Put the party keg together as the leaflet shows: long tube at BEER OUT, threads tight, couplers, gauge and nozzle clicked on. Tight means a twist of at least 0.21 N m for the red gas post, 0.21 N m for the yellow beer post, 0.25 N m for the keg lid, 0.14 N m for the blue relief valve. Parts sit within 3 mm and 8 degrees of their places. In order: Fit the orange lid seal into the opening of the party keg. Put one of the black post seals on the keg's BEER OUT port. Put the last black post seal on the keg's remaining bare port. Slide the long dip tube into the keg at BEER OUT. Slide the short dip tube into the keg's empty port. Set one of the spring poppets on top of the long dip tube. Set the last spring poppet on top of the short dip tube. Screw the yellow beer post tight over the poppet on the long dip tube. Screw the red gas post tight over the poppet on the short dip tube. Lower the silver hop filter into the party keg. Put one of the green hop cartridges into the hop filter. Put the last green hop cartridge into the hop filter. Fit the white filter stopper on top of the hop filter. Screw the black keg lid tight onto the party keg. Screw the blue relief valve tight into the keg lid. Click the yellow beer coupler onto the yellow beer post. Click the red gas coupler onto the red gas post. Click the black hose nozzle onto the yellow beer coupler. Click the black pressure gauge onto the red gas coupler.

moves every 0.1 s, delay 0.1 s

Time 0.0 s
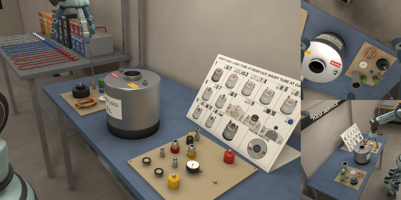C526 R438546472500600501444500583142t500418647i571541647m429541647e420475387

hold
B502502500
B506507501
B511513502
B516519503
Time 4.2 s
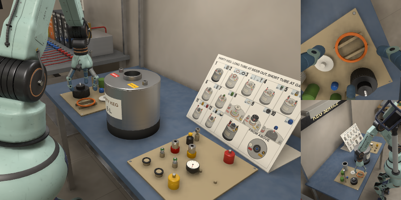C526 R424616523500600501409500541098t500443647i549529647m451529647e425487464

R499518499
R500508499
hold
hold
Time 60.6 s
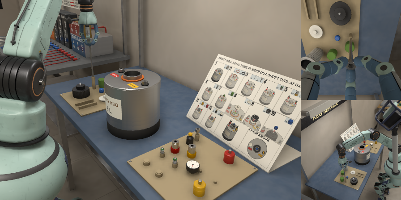C526 R423573572500600502488499599013t500486647i513507648m488507648e421503484

R508457489
R514459479499500500500
R520464470
R524469464
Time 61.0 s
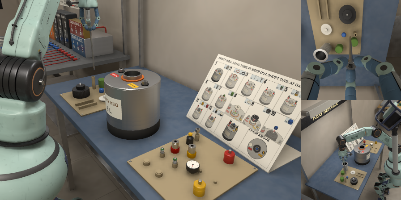C526 R428555565500600501489499599013t500486647i513507648m488507648e421497479

R526473460
R526476459
R527478459
R528480458
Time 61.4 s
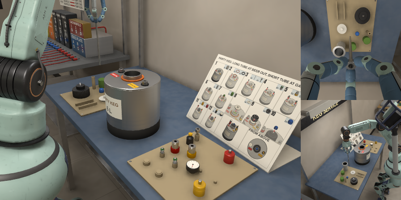C526 R439543548500600501488499599013t500486647i513507648m488507648e425486463

R529481457
R528483457
R528483457
R529484457
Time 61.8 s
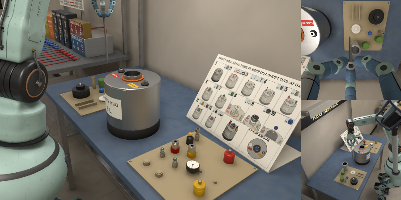C526 R452535529500600501489499599013t500486647i513507648m488507648e427479447

R529485457
R529486456
R529487455
R529488456
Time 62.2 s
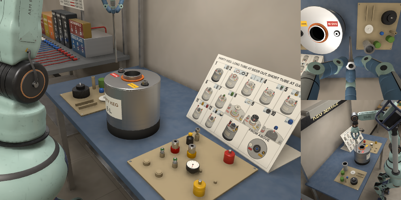C526 R465529509500600501489499599013t500486647i513507648m488507648e425475433

R530489457
R530490456
R530491456
R530492455
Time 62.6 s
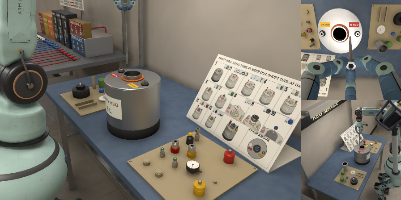C526 R478524490500600501488499599013t500486647i513507648m488507648e422473425

R531495455500500500500
R530497456
R525501463
R519506473
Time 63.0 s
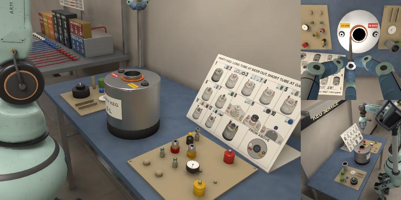C526 R491522471499600502488498599013t500486647i513507648m488507648e419472423

R511511485
R504512494
R501507499
hold
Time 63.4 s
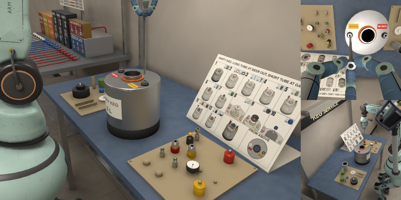C526 R495526465500600501488499599013t500486647i513507648m488507648e419472424

hold
hold
R501506501
R502512501
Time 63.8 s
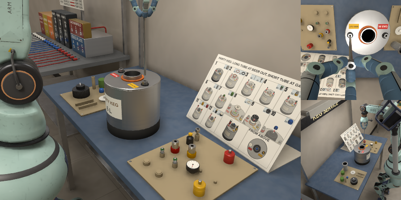C526 R495527465500600501488499599013t500486647i513507648m488507648e419472424

R501512500
R500509500
R500506500
R500505500
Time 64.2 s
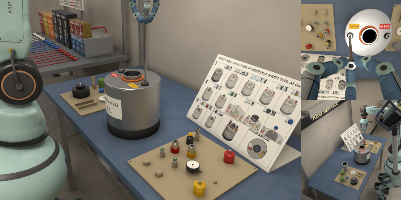C526 R495531465500600501488499599013t500486647i513507648m488507648e419472424

R500503500
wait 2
R500500500
R500498500
R500497500
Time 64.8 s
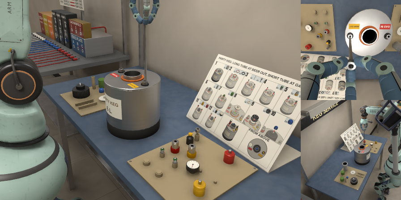C526 R495532465500600501488499599013t500486647i513507648m488507648e419472424

R500496500
hold
hold
hold
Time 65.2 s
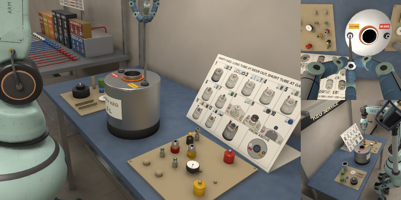C526 R495531465500600501488499599013t500486647i513507648m488507648e419472424

hold
R499501500
R499502500
R499503500
R500504500
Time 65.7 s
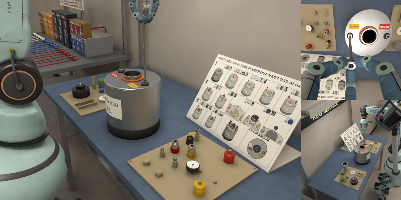C526 R495531465500600501488499599013t500486647i513507648m488507648e419472424

R500504500
hold
hold
hold
R500506500
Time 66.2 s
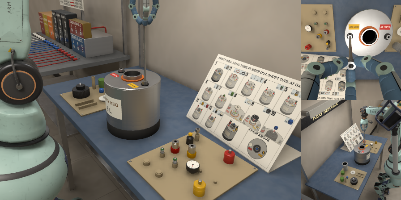C526 R495532465500600501488499599013t500486647i513507648m488507648e419472424

R500515500
R500526500
R500534500
R500539499
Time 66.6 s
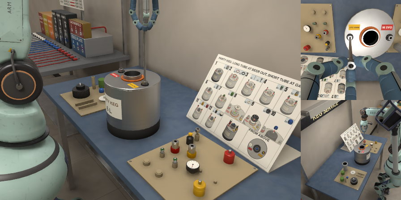C526 R495539465500600501488499599013t500486647i513507648m488507648e419472424

R500540499
R500540499
R500540499
R500540499
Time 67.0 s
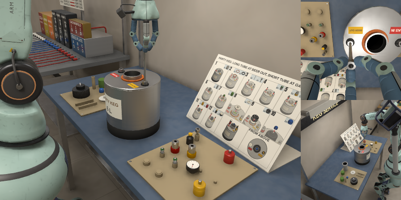C526 R495556465500600501488499599013t500486647i513507648m488507648e421473425

R500539500
R500535500
R500529499
R500520499
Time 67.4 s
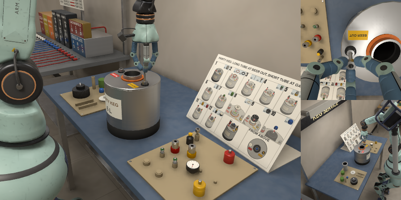C526 R495574465500600501488499599013t500486647i513507648m488507648e426474428

R500512500
R499509500
R499507500
R500504500
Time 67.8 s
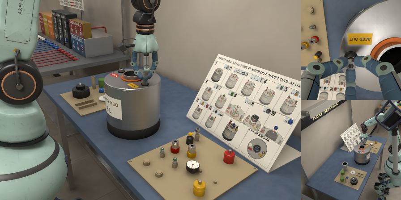C526 R495580465500600501488499599013t500486647i513507648m488507648e429475429

hold
hold
hold
Rt500500499i499500499m500500499
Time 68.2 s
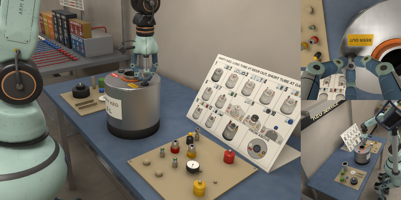C526 R495582465500600501488499599013t500486647i513507648m488507648e429475429

R500499500t500501500i499500500m501500500
R500498500t500498500i502501500m498501500
Rt500496500i504502500m497502500
R500498499t500490499i509505499m491505499
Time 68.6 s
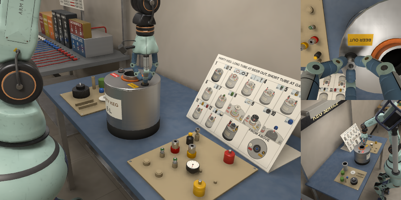C526 R495581465500600501488499599015t500485648i514508648m486508648e429475429

R500497499t500492499i507504499m493504499
R500493500t500496499i504502499m496503499
R502488500
R513488497t500501500i499500500
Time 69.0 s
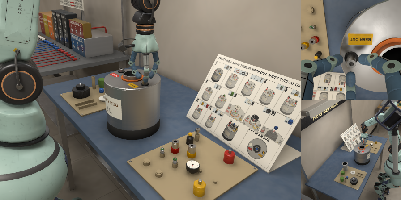C526 R495579465500600501488499599032t500476647i521512647m480512647e428475429

R525492493i499500500
R538503490
R547513487499501499500
R549521487
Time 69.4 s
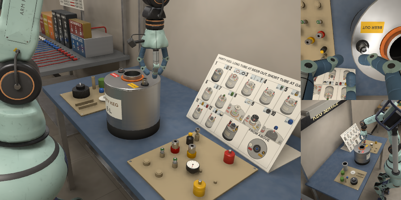C526 R506577462500600501488499599031t500477647i520512647m480512647e434476431

R549526487500500499500
R545530487
R543535488
R540539489
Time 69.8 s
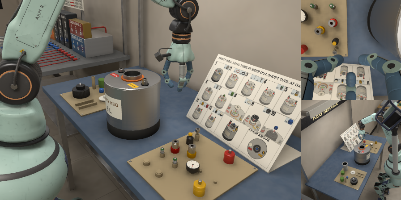C526 R527587456500600501489499599031t500477647i520512647m480512647e453485434

R535543491
R527545493
R518545495
R509534498
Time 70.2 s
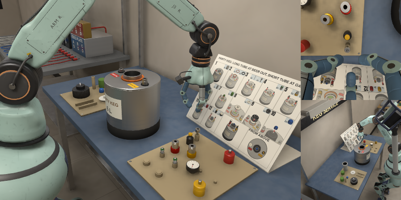C526 R542605452500600500488500599031t500477647i520512647m480512647e470497436

R503522500
R500511500
hold
hold
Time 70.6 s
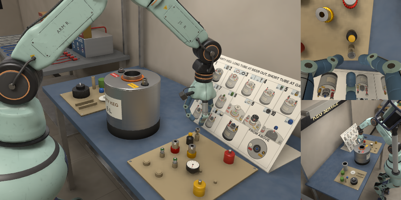C526 R544616452501600500489500599031t500477647i520512647m480512647e475502437

hold
R500506501
R499513501
R499518501
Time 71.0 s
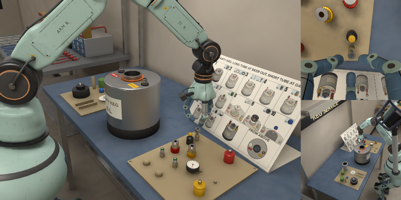C526 R544617452501600500489500599031t500477647i520512647m480512647e475503437

R499519500
R499515500
R499511500
hold
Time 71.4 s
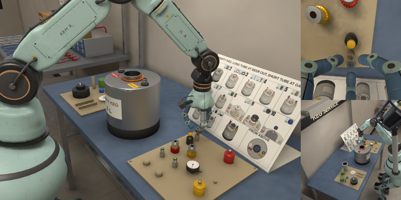C526 R544625452501600500489500599031t500477647i520512647m480512647e478506438

R500501500
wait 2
Rt500510500i492495500m507495500
hold
Rm508495500
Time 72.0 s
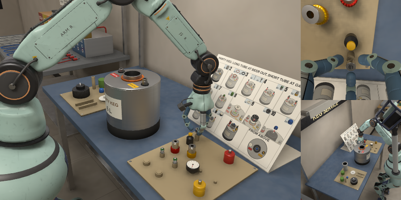C526 R544626452501600501489500599028t500479647i519511647m481511647e479507438

hold
Ri497498499m505498499
Rt500502499i495497498m506497498
Rt500503499i493497497m508497497
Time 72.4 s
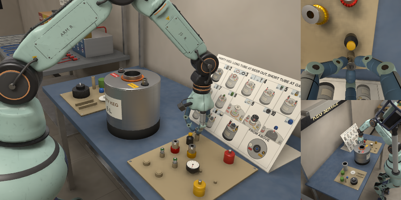C526 R544626452501600501489500599015t500486647i514508647m486508647e479507438

Rt500504498i491497496m509496496
Rt500505498i490497496m510496496
Rt500505497i489497495m510496495
hold
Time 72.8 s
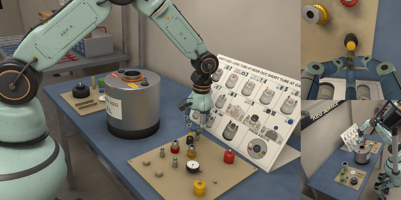C526 R544626452501600501489500599013t500486647i513507647m488507647e479507438

hold
R500495500
R500488500
R500477500
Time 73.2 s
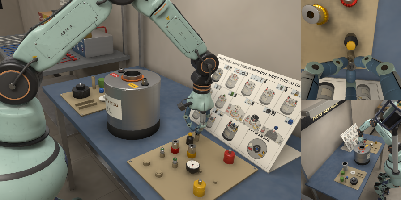C526 R544625452501600501489500599013t500486646i513507647m488507647e478506438

R500466501
R497456503
R493451505
R487450508
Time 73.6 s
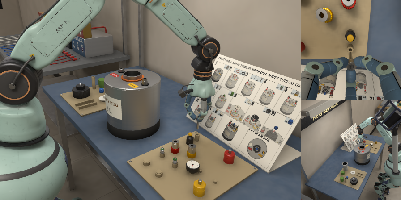C526 R543611453501600501489500599013t500486646i513507647m488507647e472500437

R482451511
R477455515
R473459518
R469463521
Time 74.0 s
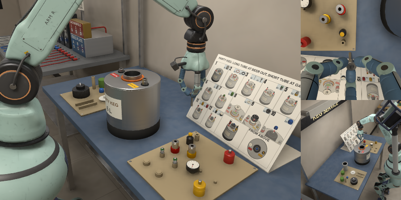C526 R536590457501600501489500599013t500486646i513507647m488507647e459489436

R465467523
R462470525
R460474526
R459479526
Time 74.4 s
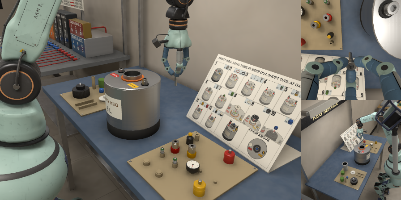C526 R521575467502600500489500599013t500486646i513507647m488507647e445481435

R458481527
R457484528
R456487529
R455491529
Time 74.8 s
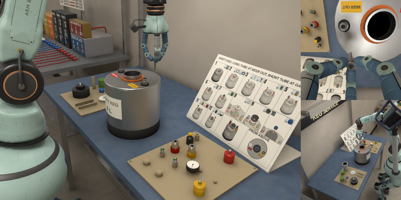C526 R502566478502600500489500599013t500486646i513507647m488507647e432476432

R456493529
R457496529
R458500528
R465504523500500501500
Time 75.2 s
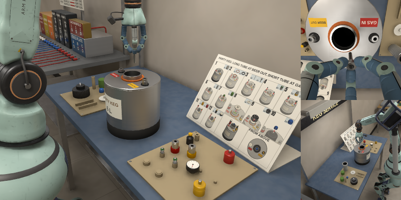C526 R482563491502600500489500599013t500486646i513507647m488507647e425474429

R475507517
R486510509
R495510503
R500506501
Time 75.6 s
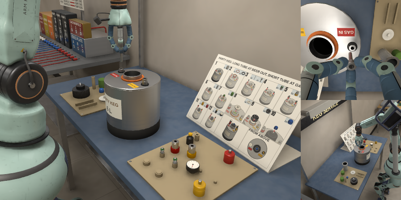C526 R471565498501600500489500599013t500486646i513507647m488507647e425474429

hold
R500501500
hold
hold
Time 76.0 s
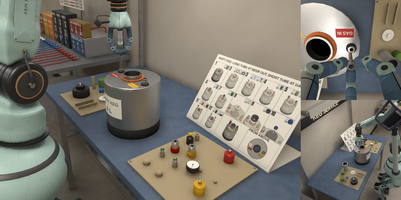C526 R471567498501600500489500599013t500486646i513507647m488507647e425474430

R499504501
R499508502
R499510502
R500509501
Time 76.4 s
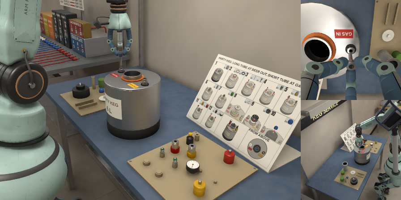C526 R470569499501600500489500599013t500486646i513507647m488507647e425474431

R500507500
R500505500
R500504500
R500503500
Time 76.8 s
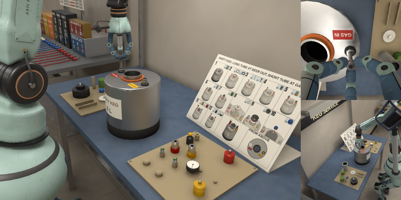C526 R470572499501600500489500599013t500486646i513507647m488507647e426475432

R500502500
hold
hold
hold
